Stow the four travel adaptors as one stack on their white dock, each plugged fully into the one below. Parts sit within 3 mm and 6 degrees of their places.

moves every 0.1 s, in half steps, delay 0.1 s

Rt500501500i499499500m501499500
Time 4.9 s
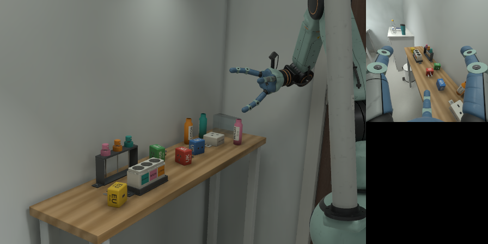C515 R553557591415514448457540581142t500418647i571541647m429541647e605487562

Rt500503500i494497501m503498500
Rt500521506i478488506m503498500
Rt500532507i478488505m503499500
Rt500532505i478487503
Rt500532501i478487501
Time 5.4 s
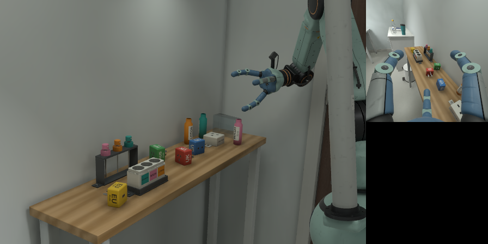C515 R553557591415514448457540581112t500443653i551530652m433539647e605487562

Rt500532498i479487499
Rt500528495i480488497
Rt500520494i481489496
Rt500511495i483490496
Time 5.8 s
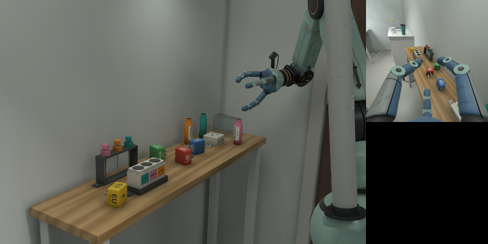C515 R553557591415514448457540581068t500481650i526515650m434539647e605487562

Ri487492497
hold
Ri496498499
hold
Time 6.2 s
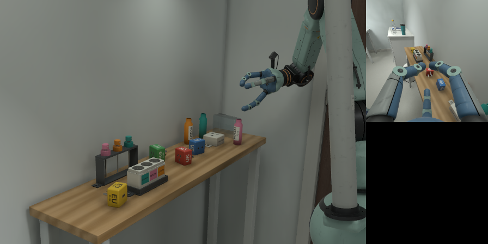C515 R553557591415514448457540581051t500489647i511506647m434539647e605487562

R490504498504496499500
R477508496510490496500
R463514493517484492500
R454518491523480489500
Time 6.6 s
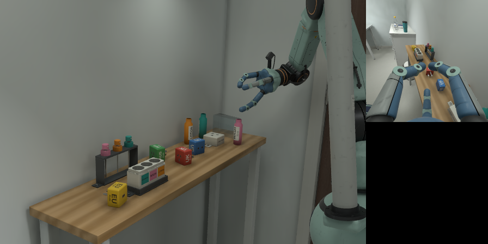C515 R550558591419518445454537581051t500489647i510506647m434539647e603487562

R449520490526478489500
R447520490527478491500
R448522488529476490500
R449522487529476490500
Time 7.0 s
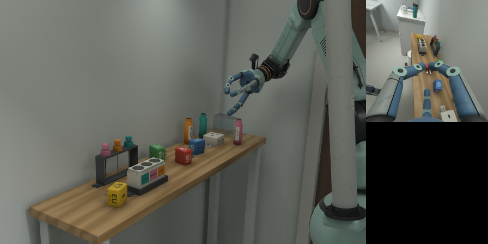C515 R539563588431535437442525578051t500489647i510506647m434539647e597487561

R448524486527476491500
R450524484527476491500
R451524486529476490500
R454524486529478490500
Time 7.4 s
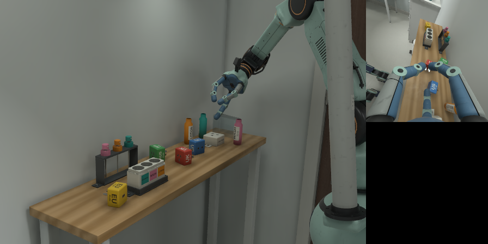C515 R528569585446554435429514569051t500489647i510506647m434539647e591488559

R452524484529478492500
R452524484529476492500
R454524483529476492500
R454524483529476492500
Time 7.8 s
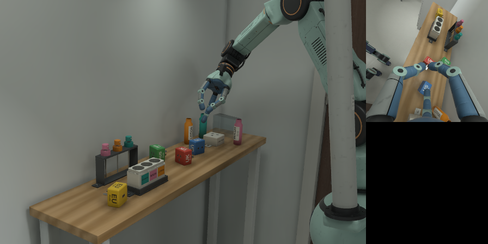C515 R519575582462570440418505558051t500489647i510506647m434539647e585489556

R455526484529476492500
R455526484527478491500
R454526483529478492500
R455528482529476492500
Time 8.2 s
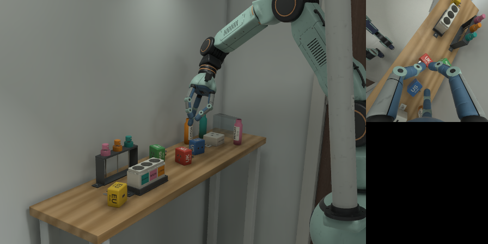C515 R509581579477584451410500543051t500489647i510506647m434539647e578490553

R457528483529476492500
R455528482529476492500
R457526480528476495500
R458526482528476495500
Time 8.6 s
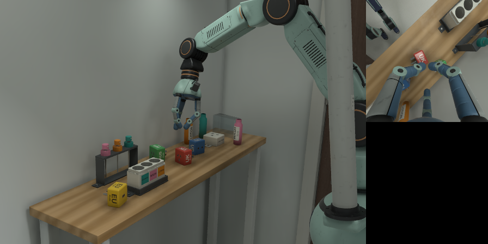C515 R499587575489594467403498524051t500489647i510506647m434539647e570492549

R459526483528474495500
R459526483528474495500
R462524483527476497500
R465526483526478495500
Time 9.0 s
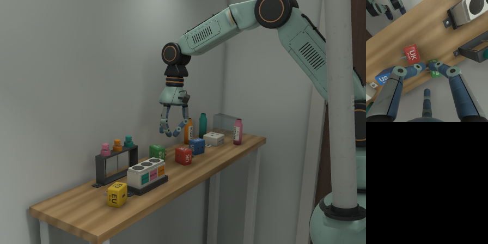C515 R491593572497599486400498505051t500489647i510506647m434539647e563495545

R469526488521480496500
R478528491514486500500
R487522495508492500500
hold
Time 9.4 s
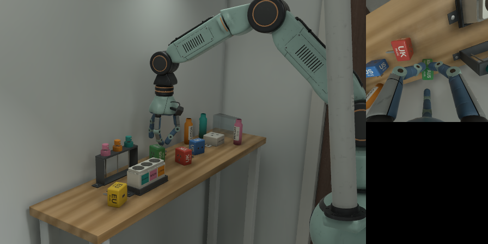C515 R485599570500600500400500492051t500489647i510506647m434539647e558498541

hold
R501504499
R503522500
R503538500
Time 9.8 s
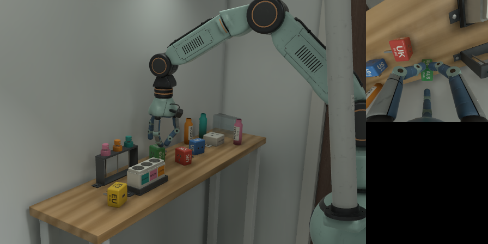C515 R485600570500600500400500491051t500489647i510506647m434539647e557498541

R501540501499500501500
R500532503
R499516501
R500504500
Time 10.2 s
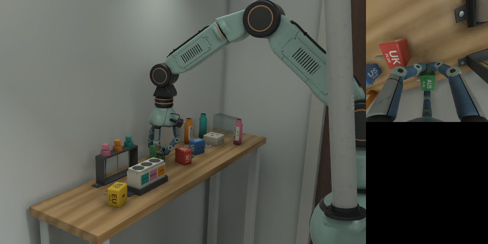C515 R485608570500600500400500491051t500489647i510506647m434539647e555501542

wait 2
Rm502498500
Rm511494503
Rm511494503
Rm510494502
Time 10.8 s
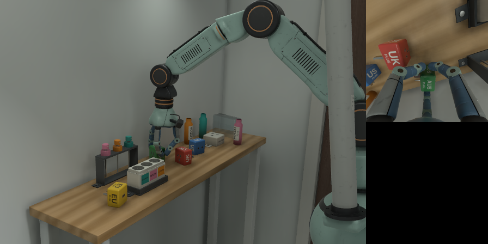C515 R485608570499600500400499491048t500489647i510506647m437537648e555501542

Rm506496500
Rm504497500
Rm504497500
Rm504497499
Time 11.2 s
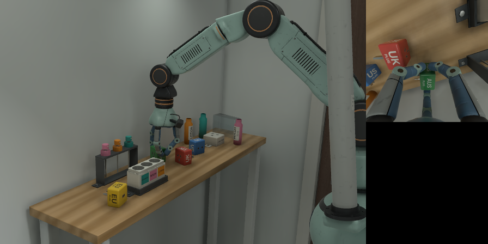C515 R485608570499600500400499491040t500489647i510506647m447531649e555501542

Rm504498499
Rm504498499
Rm506497499
Rt500499500i499500500m507497500
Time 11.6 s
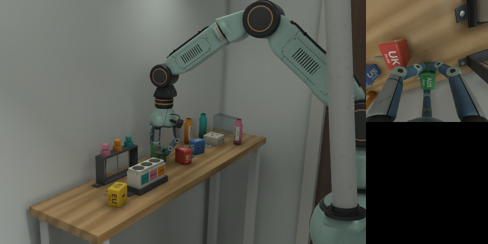C515 R485608570499600500400499491038t500488647i511506647m450529648e555501542

R500496500i498500499
R500474500i497501499m506497500
R504448502t500501499i496502499
R520428503503500500500t500502499i496503499
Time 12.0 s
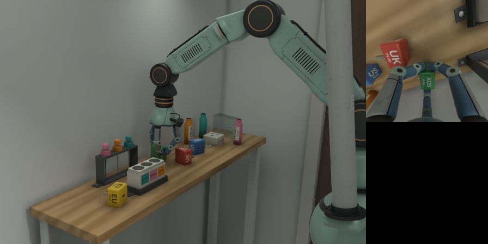C515 R485606570499600500400499491038t500487647i511505647m451529648e555500542

R538420508503502500500
R565436510503504500500
R587460511504506499500
R599482512504508499500
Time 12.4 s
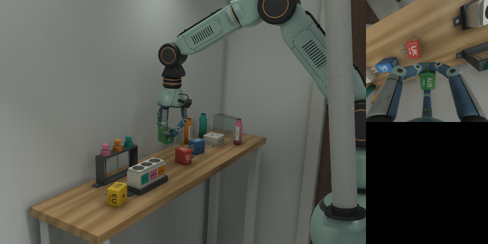C515 R493591572499600502400499492038t500488646i510506647m451529648e566490539

R603498513501512499500
R599518512500512497500
R590534508499512496500
R565548496497508497500
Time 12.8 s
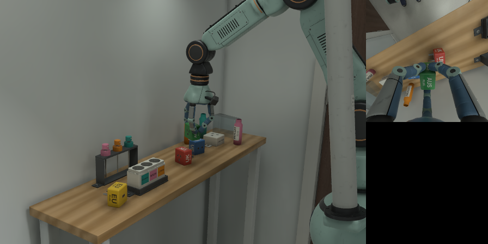C515 R515590574499600504400499500038t500488646i510506647m451529648e580481536

R540558484494504500500
R519558482494502500500
R506550489
R502540496
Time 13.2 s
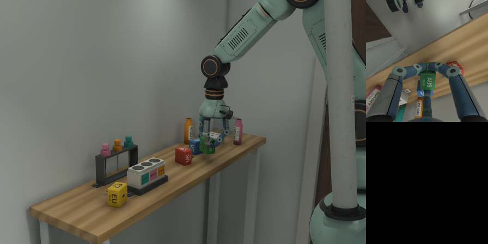C515 R525602572500600500400500504038t500488646i510506647m451529648e580481538

R500528500
R500514500499500501500
R500504500
hold
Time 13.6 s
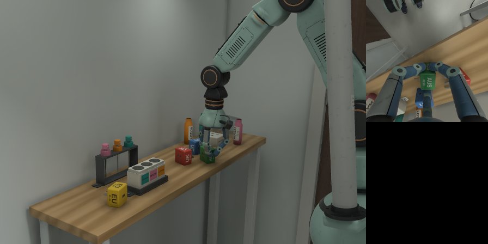C515 R525608572500600499400500504038t500488646i510506647m451529648e577484540

hold
Rt500500501i500499500m493504500
Rm491505499
Rm489506498
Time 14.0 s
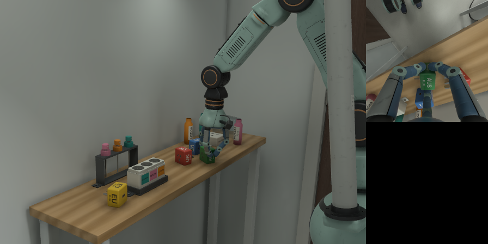C515 R525608572500600499400500504040t500488647i510506647m448531648e577484540

Rm492504499
hold
Rm497502500
Rm496502500
Rm496502500
hold
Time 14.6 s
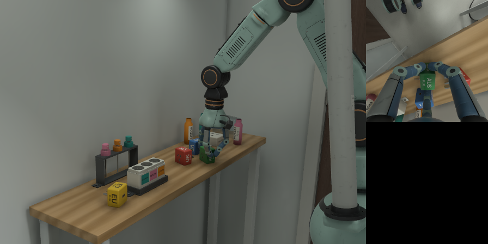C515 R525608572500600499400500504049t500488647i510505647m436537647e577484540

hold
R499476501501502499500
R494454503503506497500
R480452505507514496500
R467466509512524492500i500501500
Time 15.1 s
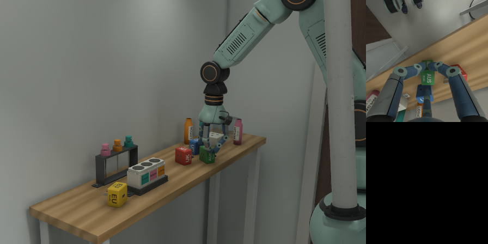C515 R525603572501600500400501506050t500488647i510505647m434538647e579482538

R456478511516530491500
R452484510516530491500
R449486507517528489500
R449490507517528489500
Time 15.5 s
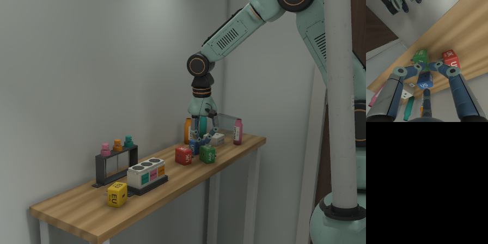C515 R516597574508599510404505527050t500488647i510506647m434538647e575484537

R449496504519530491500
R450500503519530491500
R455500501519528491500
R458502502519528491500
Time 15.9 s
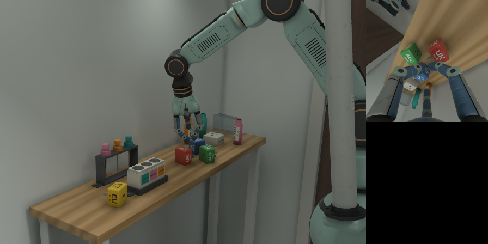C515 R506596576519596520413507548050t500488647i510506647m434538647e564491537

R463500502520528489500
R469498502520528492500
R476498501519526493500
R483502499516524493500
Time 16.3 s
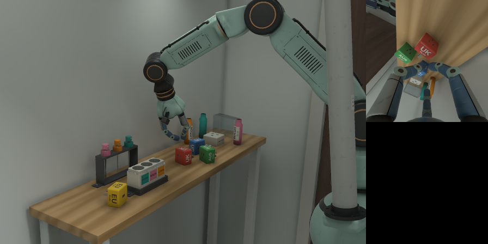C515 R498595576531591528426504567050t500488647i510506647m434538647e553500537

R489514502513518496500
R496524504509510497500
R500518503
R500506500
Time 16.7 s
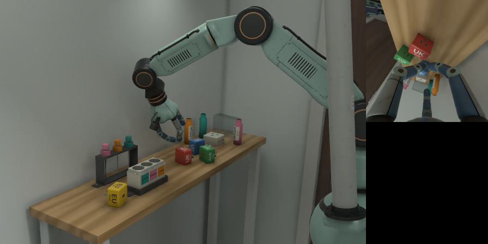C515 R495598577538587532436500576050t500488647i510506647m434538647e547506536

hold
hold
Rt500494499i502501500m504498500
Rm513493503
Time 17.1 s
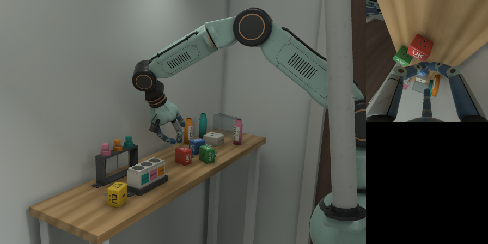C515 R495598577538587532436500576050t500488647i510506647m434538647e547507536

Rt500486503m513493503
Rt500483504m513493502
Rt500482504m513493501
Rt500482503m512493501
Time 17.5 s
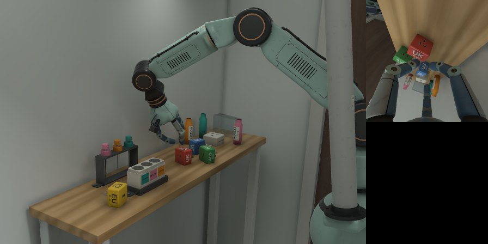C515 R495598577538587532436500576052t500471650i512507647m449530650e547507536

Rt500482501m512493500
Rt500482500m511493500
Rt500482499m511494500
Rt500482498m509494500
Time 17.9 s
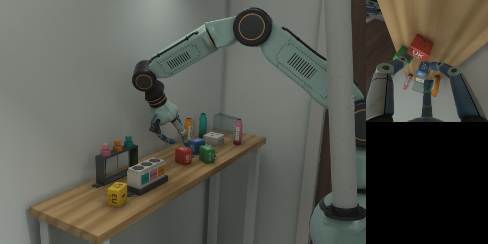C515 R495598577538587532436500576056t500449652i512507647m463522650e547507536

Rt500482497m509494500
Rt500482496m509494499
R500504500t500487497m509495499
R501520501t500493498m509495499
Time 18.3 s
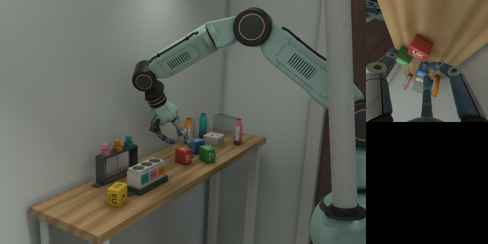C515 R495598577538587532436500576063t500426648i512507647m474515650e547507536

R500538503t500497499m509495498
R500544503m509495498
R501540501m508496498
R506532500
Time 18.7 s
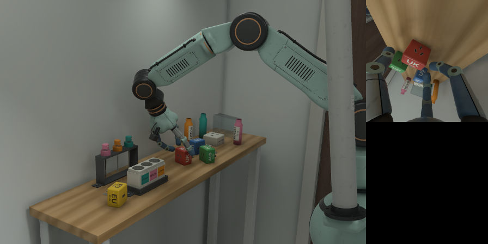C515 R495606577538586532435500576058t500421647i512507647m484509648e545510537

R506522497
hold
R501502499
hold
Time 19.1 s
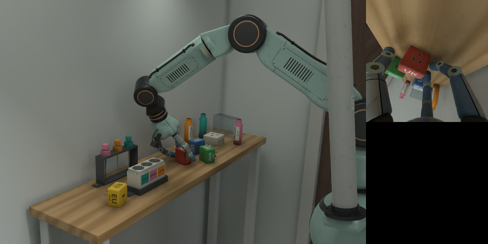C515 R496610577538587532435500576055t500421647i512507647m488507647e544511538

hold
Rt500508500
Rt500515503
Rt500516503
Rt500515502
Rt500510500
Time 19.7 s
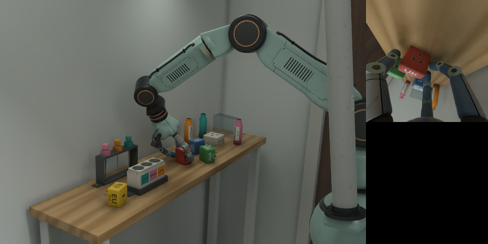C515 R496610577538587532435500576046t500434649i512507647m488507647e544511538

Rt500508499
Rt500507498i500499500
Rt500508498
Rt500510498i499497500m500498500
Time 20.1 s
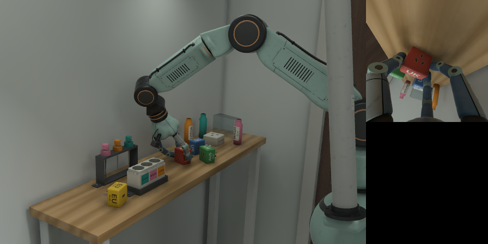C515 R496610577538587532435500576040t500445648i512508647m488508647e544511538

Rt500513498i499495499m500497499
Rt500516497i499493498m500495498
Rt500519497i498491497m500493497
R500498500t500521496i498488496m501491497
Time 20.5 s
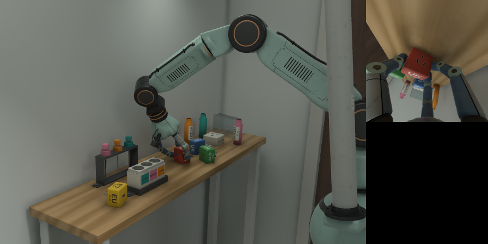C515 R496610577538587532435500576039t500448647i512510647m488509647e544511538

R500480500
R499460499499496499500
R500454494496488496500t500508500i500495499m501495500
R500460492492478491500t500511500m501493500
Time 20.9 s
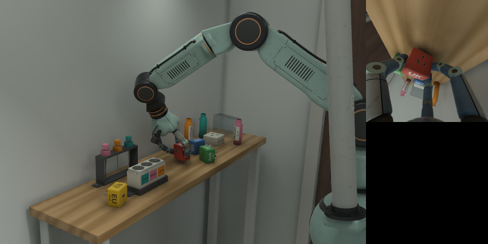C515 R496606577538587533435500576038t500449646i512510647m488509646e545509537

R499472490490474487500t500514500i500495499m502491500
R499484490490472487500t500516500m502488499
R500492492489472488500t500518499m503487497
R502492493489474488500t500521497i500495499m503487495
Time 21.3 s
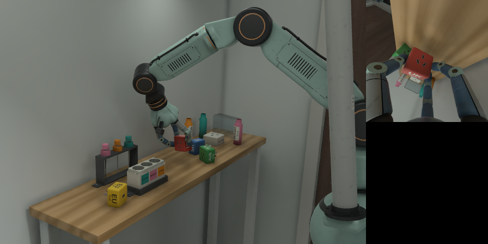C515 R496599575539586534422511562039t500449647i512510647m488509649e547506535

R502494496490476487500
R503496497492478488500
R503498497493482490500
R501498499496486493500
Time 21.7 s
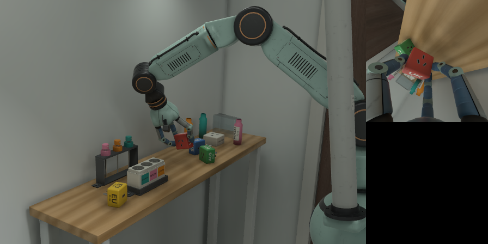C515 R497598574540585535414522545039t500450647i512511647m488510648e547506534

R500500500497492497500
hold
hold
R503498500496492496500
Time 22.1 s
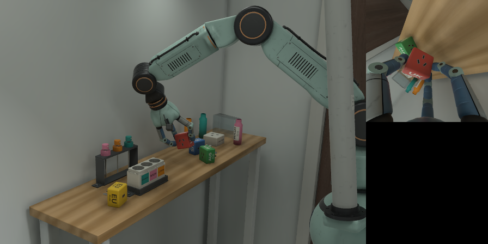C515 R497598574540584536411526539039t500450647i512511647m488510648e547506534

R506496500493484490500
R508496503490478487500
R510496505491472484500
R514494509489470483500
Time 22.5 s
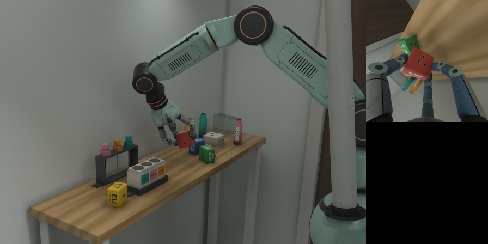C515 R498597574542583536410533528039t500450647i512511647m488510648e547506534

R517492512488470481500
R518492516486470480500
R519492518488472478500
R522492520488472478500
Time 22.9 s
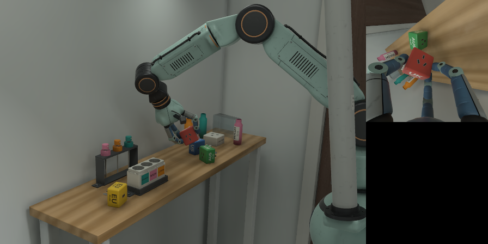C515 R501596577544581539412547504039t500450647i512511647m488510648e548505535

R523494522488472478500
R523494522486472480500
R523492522486472480500
R525492523488474478500
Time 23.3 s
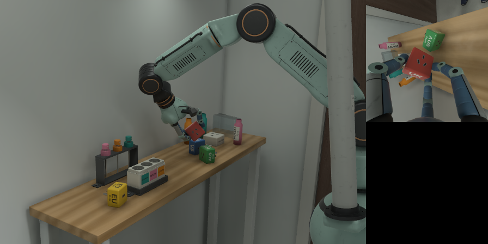C515 R507594581549577541422560480039t500450647i512511647m488510648e549504536

R525494526487474477500
R523496525487472477500
R523496525485472478500
R523494525485474478500
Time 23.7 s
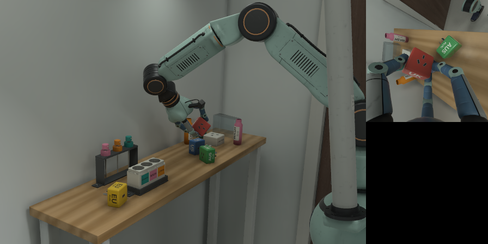C515 R512593587552573544440568459039t500450647i512511647m488510648e551503538

R523496528487474477500
R522498526488474478500
R522498526485474478500
R522498526485474478500
